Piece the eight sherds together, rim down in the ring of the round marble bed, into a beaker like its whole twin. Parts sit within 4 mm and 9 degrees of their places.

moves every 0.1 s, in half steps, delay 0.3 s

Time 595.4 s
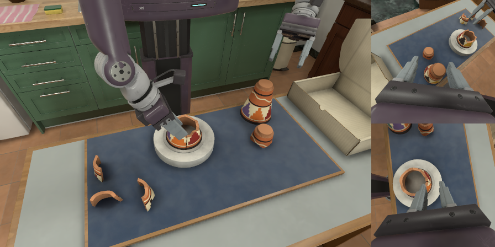C547 R495611347554584505521492403031e456500369 L574588396468570436410500545070e562487445

R456516452513564482500
R456516452509564482500
R459518455505564479500
R461522456503562478500
R466522461502556482500
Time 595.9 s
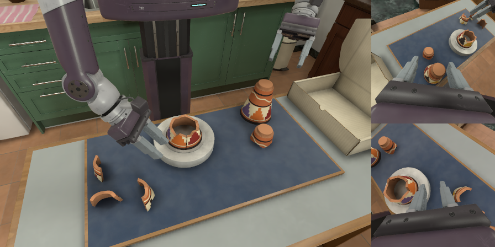C547 R485615335562577485468507406034e446506367 L574588396468570436410500544070e562487445

R473522469499548485500
R482520479498534489500
R491518487498520493500
R497508495497510497500
hold
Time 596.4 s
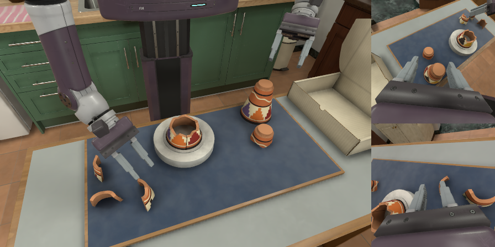C547 R475621323558566453425522438034e441517367 L574588396468570436410500544070e562487445

R500498502
hold
hold
hold
R502498500
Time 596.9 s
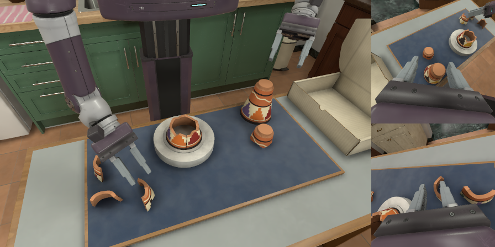C547 R474623322556565448421523442034e441519368 L574588396468570436410500544070e562487445

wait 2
R500496502
hold
R500498502
R500508502
R502522500500502498500
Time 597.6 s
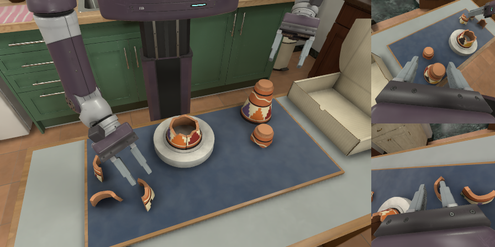C547 R475623322556565448421522442034e441519368 L574588396468570436410500544070e562487445

R503532495
R506540493
R510538492
R513530491e513532491
R510518492
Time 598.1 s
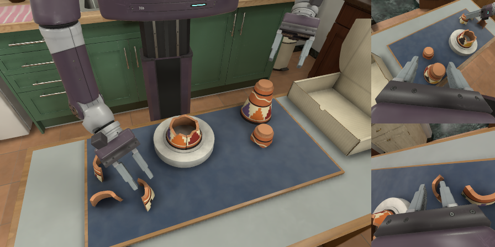C547 R476630320557564448421524443034e442526367 L574588396468570436410500544070e562487445

hold
R500500500500500500466
hold
hold
hold
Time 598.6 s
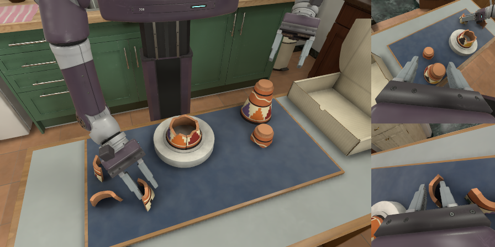C547 R478635318556564448421523443023e444531366 L574588396468570436410500544070e561487445

R500488502
R500472502
R505450514500496500500
R517428533500488500500
R531422557500480502500
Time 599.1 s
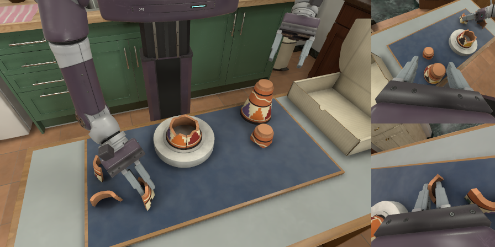C547 R478633319556564448421524443017e444530366 L574588396468570436410500544070e561487445

R546428581500474500500
R557440596500470500500
R561450605500470500500
R562460610500470498500
R561468612500468498500
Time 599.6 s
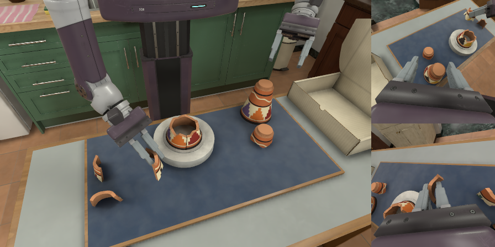C547 R487614336563565459432522430017e448509370 L574588396468570436410500545070e561487445

R556476606500468500500
R551488597500472500500
R539502577500478498500e532504528 Le502500500
R525514551500484498500
R512514526
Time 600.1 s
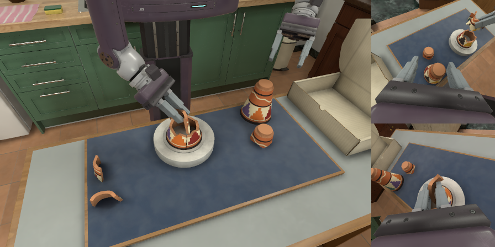C547 R503607363571566476452521415017e460500379 L574588396468570436410500545070e561487445

R503508511
hold
hold
hold
hold
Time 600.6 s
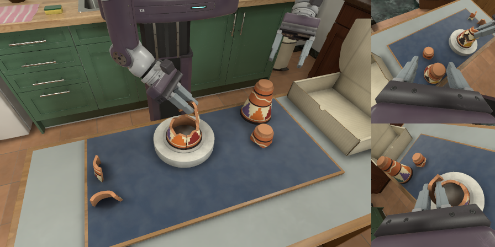C547 R506610370573566482458522412017e463504381 L574588396468570436410500544070e561487445

hold
R496498499
hold
Re497498514
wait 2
R497512503502498500500
R497526503502496500500
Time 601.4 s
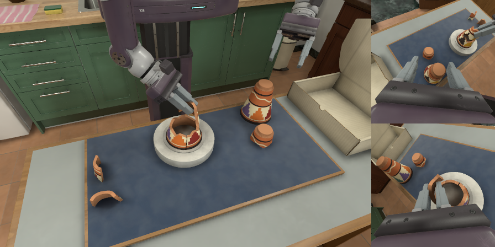C547 R506610370573565481458522412017e462503382 L574588396468570436410500544070e561487445

R498528501
R498520501
R497512503
R497508503
hold
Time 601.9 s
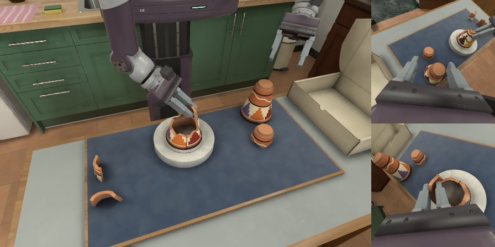C547 R506614370574566484460523411017e462508380 L574588396468570436410500544070e561487445

R498498501501500502513
hold
hold
hold
hold
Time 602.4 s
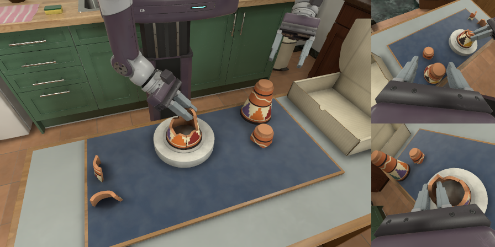C547 R506616370573566484460523411030e463509380 L574588396468570436410500544070e561487445

hold
R486486505
R473470508
R465450508
R458440504498502500500
R438452483491518502500
R416474457484534506503
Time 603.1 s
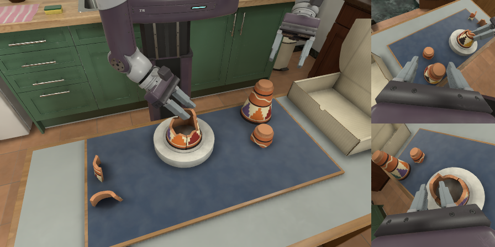C547 R502612371573567484459523411030e458503380 L574588396468570436410500545070e561487445

R397500442481540510500
R386520435481542512500
R383532432482542514500
R380536434484540515500
R382540436486540515500
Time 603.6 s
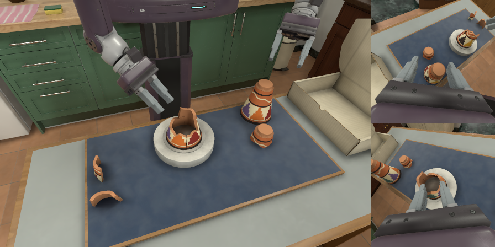C547 R485604364565567463442512420033e446497383 L574588396468569436410500545070e561487445

R385544439487540518500
R396544446489538518500
R412544454490536516500
R440538467493528513500
R465528481496518509500
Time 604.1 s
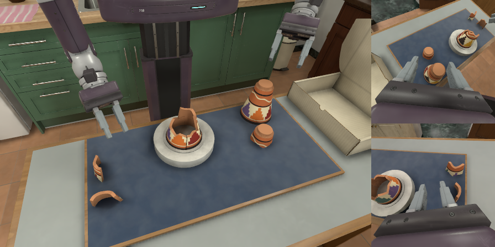C547 R451616345535566433415492448033e429511382 L573588396468570436410500544070e561487445

R483516492
hold
hold
Re513500538
hold
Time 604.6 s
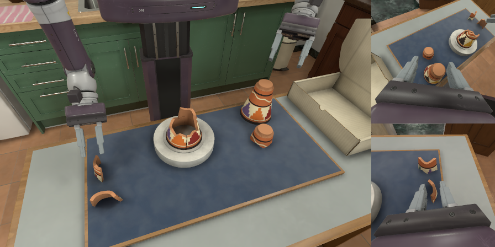C547 R440624338518565426409484463033e429518382 L574588396468570436410500544070e561487445

hold
hold
R498514500501506502500
R499530498503510503500
R501538494501508502500
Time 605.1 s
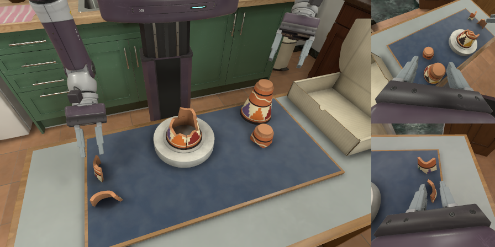C547 R440624338518565426409483463033e430518385 L574588396468570436410500544070e561487445

R503538488
R504534484500502500500
R504526484
R502514492
R500502500500500500467e504506519 Le502500500
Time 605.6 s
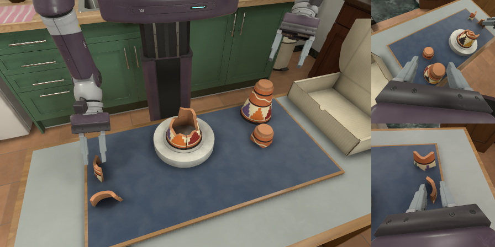C547 R440632335513566426407482468033e433527382 L574588396468570436410500544070e561487445

hold
hold
hold
R500496500
R500482500
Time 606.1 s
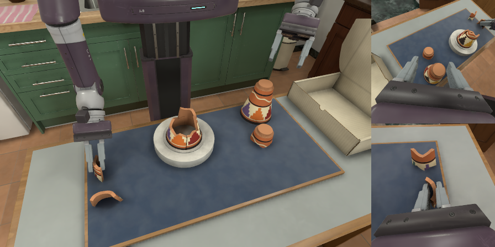C547 R441635334513566426407482468017e434529384 L574588396468570436410500544070e562487445

R501464502500498500500
R521444507500484500500
R545430511500466500500
R574430518500448502500
R597440526498436500500
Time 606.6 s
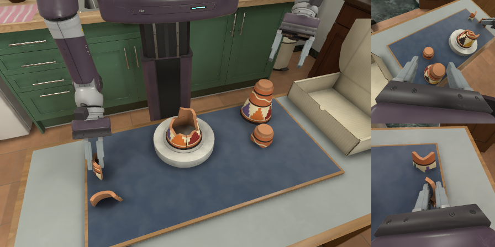C547 R442630334514566426408482466017e434522385 L573588395468570436410500544070e562487445

R610450531498430500500
R615456534500430500500
R616462539500430500500
R618468541499428498500
R615476542499428498500
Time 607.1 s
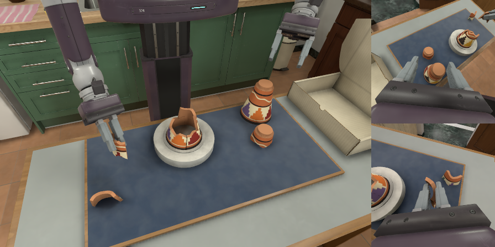C547 R462615339544566439432480430017e437509387 L574588396468570436410500545070e562487445

R609482543500432498500
R593492541500438500500
R573502536498448500500
R549512526500466498500
R528516519500482498500
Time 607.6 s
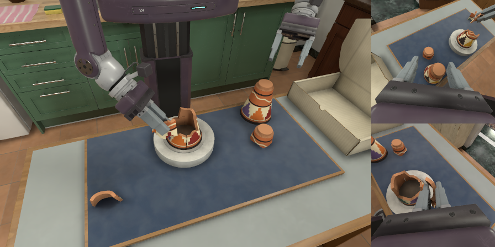C547 R495608351572566480492479402017e450504382 L574588396468570436410500544070e561487445

R512510511
hold
hold
hold
R497510505498496500500
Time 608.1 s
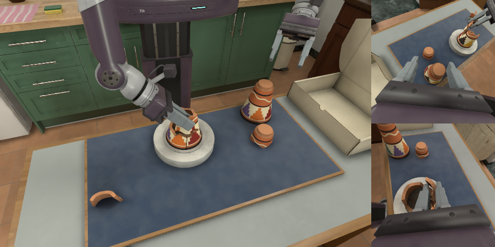C547 R504611356575566496514479403017e455508380 L574588396468570436410500544070e562487445

R496522509496494499500
R498520510496494499500
R499512506498494500500
R501506506500492500500
R501504506500490500500
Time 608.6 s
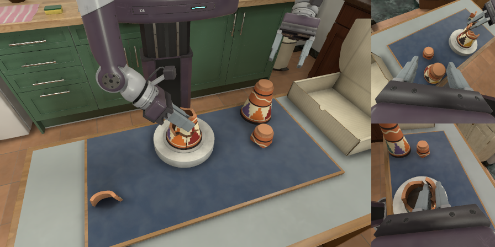C547 R504614357576565497516477404017e455511379 L574588396468570436410500544070e562487445

R501504506500488500500
R499504504500490500500
R499506504500494500500
R499506504500496500500
hold
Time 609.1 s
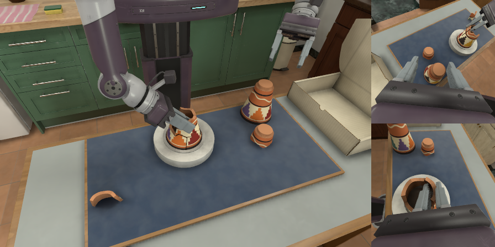C547 R505616358576565503524477406017e455513377 L574588396468570436410500544070e562487445

R500498502500498502513
hold
hold
hold
hold
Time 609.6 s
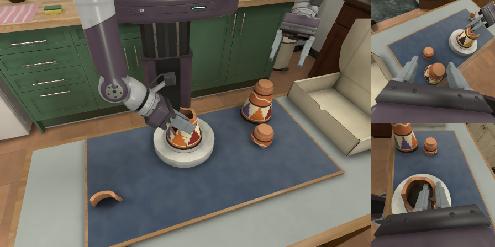C547 R505616358575566507528477407030e455514376 L574588396468570436410500544070e562487445

hold
R485486501
R471470499
R463452499
R463442499498498500500
R470450495487482501500
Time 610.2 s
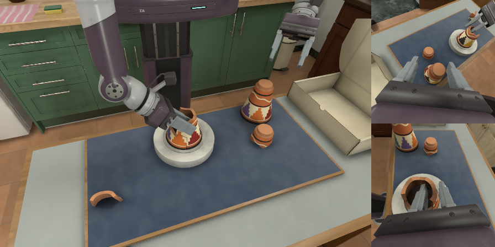C547 R503615358575566506528477407030e453511377 L574588396468570436410500545070e562487445

R478466490477464503500
R479482487468452505500
R476494482464444504500
R471502476462442505500
R467506474462442505500
